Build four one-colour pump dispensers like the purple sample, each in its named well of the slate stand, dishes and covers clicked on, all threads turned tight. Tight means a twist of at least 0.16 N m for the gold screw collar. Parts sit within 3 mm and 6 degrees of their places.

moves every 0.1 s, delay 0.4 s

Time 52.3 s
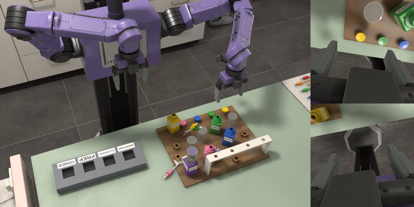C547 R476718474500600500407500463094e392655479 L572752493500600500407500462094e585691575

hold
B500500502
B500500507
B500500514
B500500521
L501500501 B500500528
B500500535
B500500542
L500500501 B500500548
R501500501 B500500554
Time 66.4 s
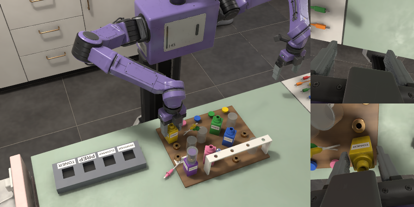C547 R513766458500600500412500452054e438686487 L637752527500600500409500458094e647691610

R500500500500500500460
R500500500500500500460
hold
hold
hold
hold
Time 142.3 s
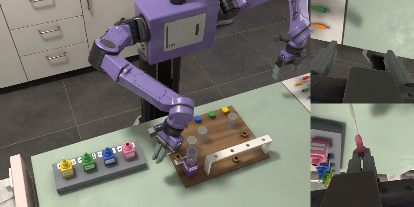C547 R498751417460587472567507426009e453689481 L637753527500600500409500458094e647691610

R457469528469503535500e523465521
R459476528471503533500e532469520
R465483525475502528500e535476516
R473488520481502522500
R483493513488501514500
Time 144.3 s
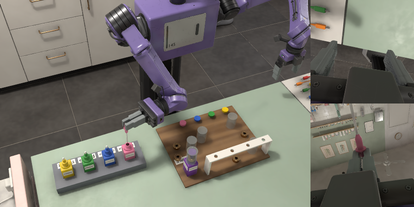C547 R471727433418500443557500418009e469664494 L637752527500600500409500458094e647691610

R500531500e511518487
R500533500e511520487
R500531500e511519488
R500527500e509517490
R500523500500500499500
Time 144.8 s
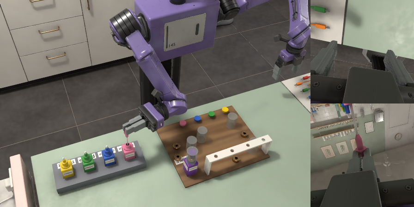C547 R471734433418500443557500418009e472667492 L637753527500600500409500458094e647691610

R500520501
R500518501
R500515500
R500511500
hold
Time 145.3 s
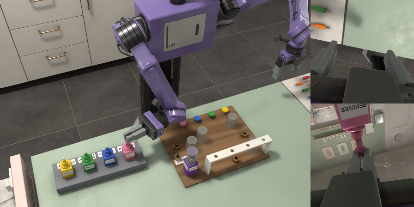C547 R471745433418500443557500418009e477674487 L637753527500600500409500458094e647691610

hold
hold
hold
R499501500500500500517
hold
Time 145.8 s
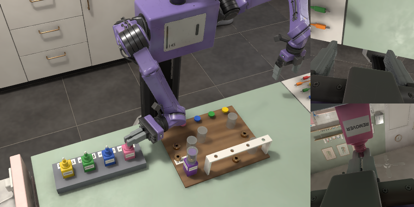C547 R472750433418500443557500418009e479678486 L637752527500600500409500458094e647691610

hold
hold
hold
hold
R502487500
R506475501501499499500e491483508
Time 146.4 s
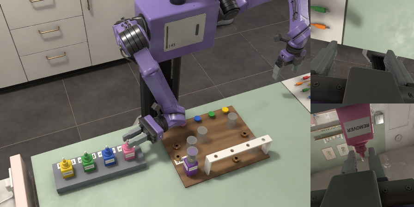C547 R471750433418500443557500418026e479678486 L637753527500600500409500458094e647691610

R518470503504495496500e483477512
R531473506507491492500e477478511
R542483508510487489500e476484508
R547491508511485487500e477491504
R549498508512484486500e477497501
R550502508513484485515e478502498
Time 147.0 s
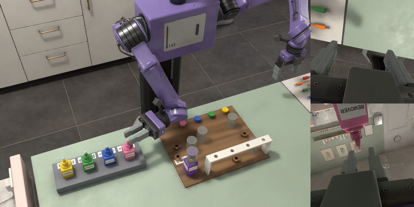C547 R474744434419503441559500419026e477674488 L637753527500600500409500458094e647691610

R555503509514485484500e482506496
R560504511515485484500e489508494
R566505513516485484500e497510493
R570506515517486484500e504512492
R574506517518487484500e511513492
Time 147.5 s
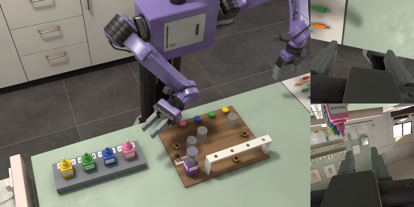C547 R492741437435526429574500432041e468670489 L637753527500600500409500458094e647691610

R576506518519488484500e517514491
R578508519520489485500e523516491
R578510520521490485500e527518491
R577514521522491486500e531522492
R575517521523492486500e533525493
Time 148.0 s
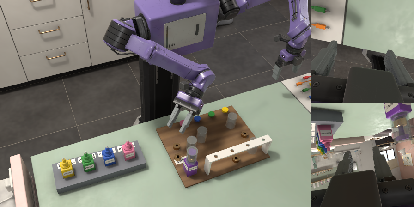C547 R515743442454551427584497445041e467674487 L637753527500600500409500458094e647691610

R571521521524493487500e534527494
R568524520524494487500e534531494
R564527520525495488500e535533496
R560529519525496489500e535535498
R556529519526497490500e536536501
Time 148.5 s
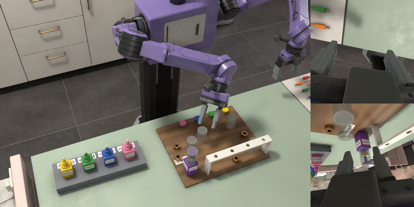C547 R547747450476578442589494456041e478681484 L637753527500600500409500458094e647691610

R553529518526497491500e537537504
R550527518525497492500e537537508
R545525517523498493500e537534512
R536520514519498494500e531529512
R527515511515499495500
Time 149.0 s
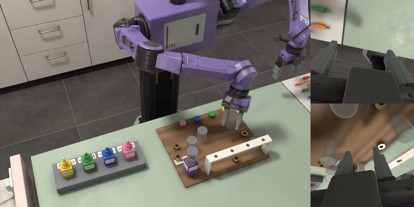C547 R571757458491595471591496459041e492692483 L637753527500600500409500458094e647691610

R516509506
hold
hold
R501501501
hold
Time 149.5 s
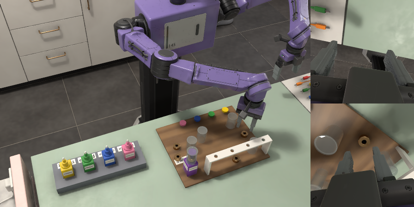C547 R586764463499600497592500461041e505705487 L637753527500600500409500458094e647691610

hold
R500509500
R499517500
R499524500
R499526500
R500525500501500499500
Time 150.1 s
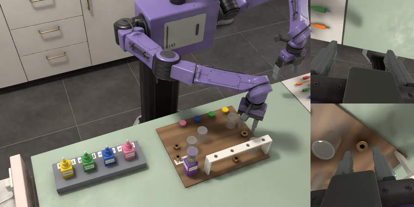C547 R588765464500600500592500461041e507706488 L637753527500600500409500458094e647691610

R500522500
R500516500
R500509500500500500500
hold
hold
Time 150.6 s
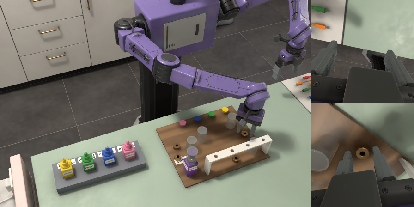C547 R587774464500600500592500461041e507710488 L637753527500600500409500458094e647691610

hold
R499500500500500500460
hold
hold
hold
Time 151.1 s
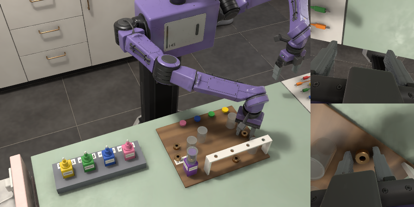C547 R587777464500600500592500461041e508712488 L637753527500600500409500458094e647691610

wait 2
R500490500
R499481500
R495472499e492487496
R487469497500499500500e485487491
R473468492500497500500
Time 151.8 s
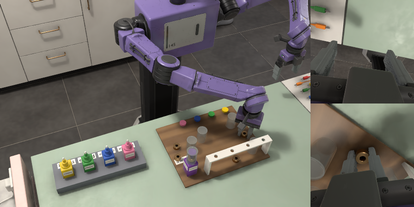C547 R587777464500600500592500461026e508712488 L637753527500600500409500458094e647691610

R458467488500495500500
R446467484500494500500
R439466483501493500500e440480480
R436466483501493501500e440484484
R435467482501492501500
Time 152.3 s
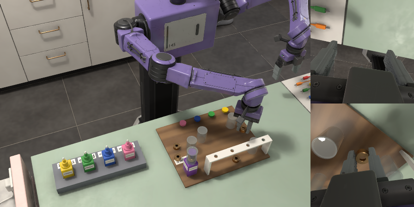C547 R583767462501600500593499462026e503707486 L637753527500600500409500458094e647691610

R434468482501492501500
R433468481501492501500
R432471482501493501500e441491501
R431474481500493501500e442494504
R430480481500493501500e443500506
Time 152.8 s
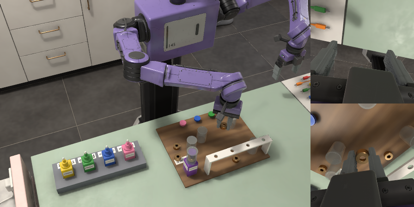C547 R560754455501600500596499471026e481700478 L637752527500600500409500458094e647691610

R429484480500492501500e444502509
R428490480501492501500e446507511
R427494480501492501500
R427497480501492501500
R427499480500492501500
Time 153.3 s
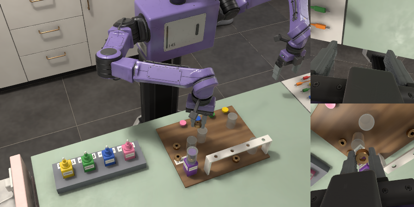C547 R534744448501600500598499481026e458696478 L637752527500600500409500458094e647691610

R427500480500493501500
R426500479500493501500e460512520
R427500479500493500500e463515520
R427500479500493500500
R427501480500493501500
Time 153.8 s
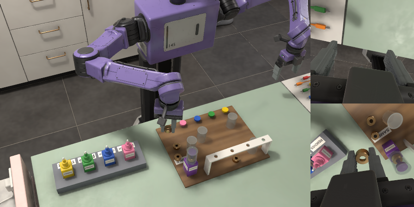C547 R509742441500600500600500490026e437699483 L637753527500600500409500458094e647691610

R427501480500493501500
R427500480500492501500
R427499480500492500500
R427500480500493500500
R428500480500493500500
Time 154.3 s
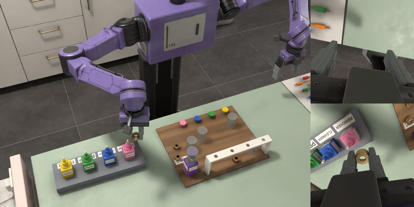C547 R478742432500600500600500501026e423704491 L637752527500600500409500458094e647691610

R428501480500493501500
R428502480500492501500
R429504480500492501500
R433507481500493501500e502505497
R443509484499494501500
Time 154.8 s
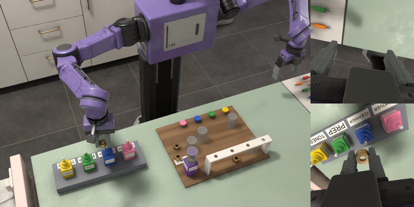C547 R450742424501600500599499511026e415706497 L637752527500600500409500458094e647691610

R456510488
R472508493499497501500
hold
hold
hold
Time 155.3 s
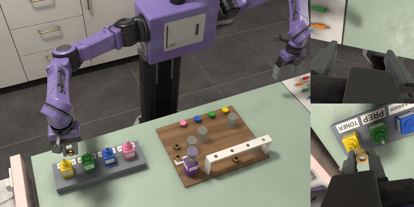C547 R424744416500600501598500520026e415707497 L637753527500600500409500458094e647691610

hold
R500504499499500499500
R500509499498500499500
R500516499
R500520499
R500520500
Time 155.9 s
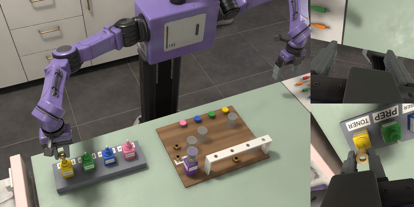C547 R419745415499600500598501522026e415708497 L637752527500600500409500458094e647691610

R500517500
R500514500
R500511500500504500500
R500508500500523500500
R500504500499544500500
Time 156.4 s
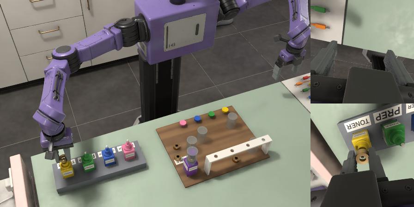C547 R419751415500600498598500522026e414709498 L637752527500600500409500458094e647691610

R501502500499562500500
R500502500499571500500
R500502499500574500500
R500502499500576500500
R500502499500576500500e502502497
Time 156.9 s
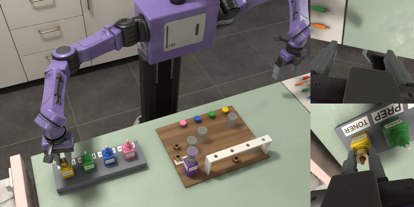C547 R419755415500600498600500505026e413710499 L637752527500600500409500458094e647691610

R500502499500576500500
R500502499500576500500
R500502499500576500500
R500502499500576500500
R499502499500576500500
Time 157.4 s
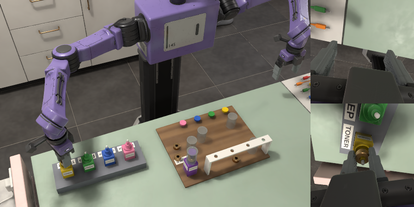C547 R419755415498600499569500427026e413709498 L637753527500600500409500458094e647691610

R499502499500576500500
R499502499500576500500
R499502500500576500500
R499502500500576500500
R499502500500576500500e500501499
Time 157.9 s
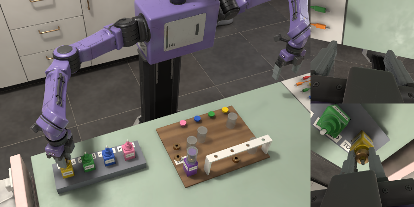C547 R419755415498600501466500406026e415709497 L637752527500600500409500458094e647691610

R499502500500576500500
R499502500500576500500
R499502500500576500500
R499502500500576500500
R500502500500576499500
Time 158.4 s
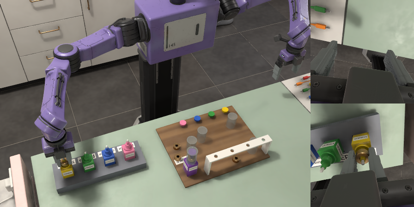C547 R419755414500600502402500479026e415707497 L637752527500600500409500458094e647691610

R500502500500576499500
R500502500500576499500
R500502500500576500500e497501503
R500502500500572500500
R500502500500553500500
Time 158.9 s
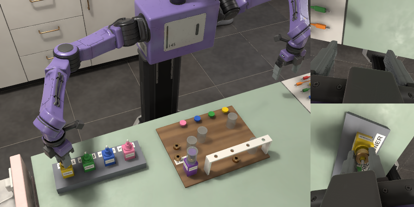C547 R419755414501600501423500564026e415706497 L637753527500600500409500458094e647691610

R500502500500532500500
hold
hold
hold
hold
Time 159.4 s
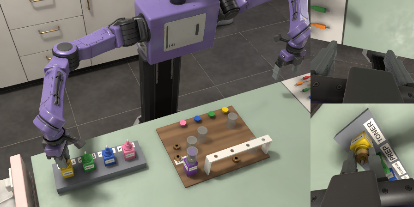C547 R419755415502600500518500598026e414706498 L637753527500600500409500458094e647691610

R500501500500500499513
R500500500500496499500
R500500500500478500500
R500499500500456500500
R500499500500438500500
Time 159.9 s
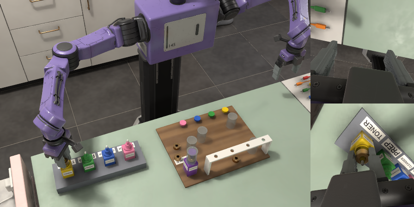C547 R419755415502600499530500595026e414706499 L637752527500600500409500458094e647691610

R500499500500430500500
R500500499500427500500
R500500499500426500500
R500500500500425500500e502503497
R500499500500425500500
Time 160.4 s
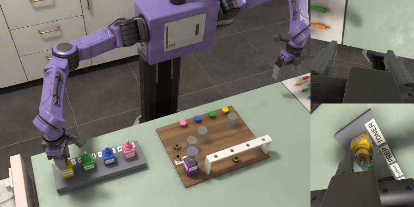C547 R419755415502600500505500600039e414706498 L637752527500600500409500458094e647691610

R500500500500425500500
R500500500500425500500
R501500500500425500500
R501500500500426500500e500504499
R501500500500426500500
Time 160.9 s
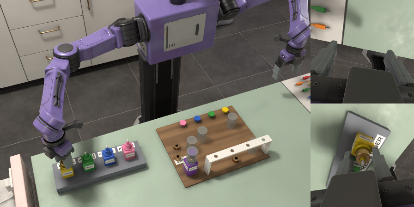C547 R419755414501600502414500551039e415706497 L637752527500600500409500458094e647691610

R500500500500426500500
R500500500500425501500
R500500500500425500500
R501500501500425500500
R500500501500425500500
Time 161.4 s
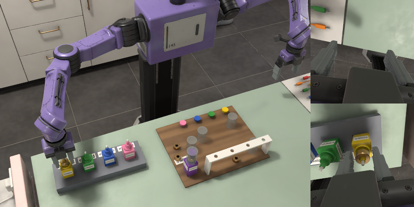C547 R419755414500600502410500456039e415707497 L637753527500600500409500458094e647691610

R500500501500425500500e496506503
R500500500500429500500
R500500500500448500500
hold
R500499500500487500500
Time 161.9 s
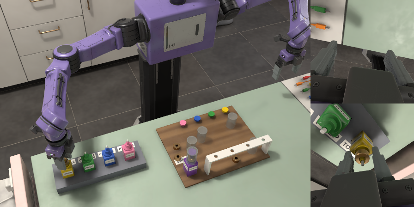C547 R419755414498600500489500401039e414708498 L637752527500600500409500458094e647691610

hold
hold
R500500500500500500461
hold
hold
